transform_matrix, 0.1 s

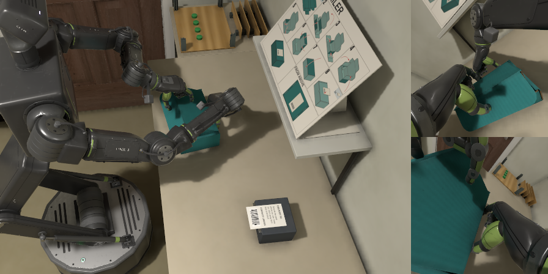R 569 -15 55, -6 0 -100, 2 100 -1, 58, tips 14 -3 124, 15 96 125, 7 44 74, -10 40 66, -21 39 60. L 447 4 147, 22 -1 -97, -97 1 -23, 47, tips 17 -4 124, 15 -87 125, 6 -43 74, -10 -40 66, -21 -39 59. Base. Camera 227 -904 1184, 20 57 -80, 95 -30 2
right matrix: -0.998 0.019 -0.056 0.569 0.020 1.000 -0.004 -0.015 0.056 -0.005 -0.998 0.055; gripper: 0.058; thumb: 0.014 -0.003 0.124; index: 0.015 0.096 0.125; middle: 0.007 0.044 0.074; ring: -0.010 0.040 0.066; little: -0.021 0.039 0.060
left matrix: -0.007 -0.974 0.225 0.447 -1.000 0.006 -0.005 0.004 0.004 -0.225 -0.974 0.147; gripper: 0.047; thumb: 0.017 -0.004 0.124; index: 0.015 -0.087 0.125; middle: 0.006 -0.043 0.074; ring: -0.010 -0.040 0.066; little: -0.021 -0.039 0.059
base: 0.000 0.000 0.000

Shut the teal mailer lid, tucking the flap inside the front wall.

right matrix: -0.998 0.018 -0.056 0.569 0.019 1.000 -0.004 -0.014 0.056 -0.005 -0.998 0.054; thumb: 0.015 -0.003 0.124; index: 0.015 0.096 0.126
left matrix: -0.007 -0.980 0.198 0.460 -1.000 0.006 -0.006 0.004 0.004 -0.198 -0.980 0.142; gripper: 0.034; thumb: 0.018 -0.007 0.124
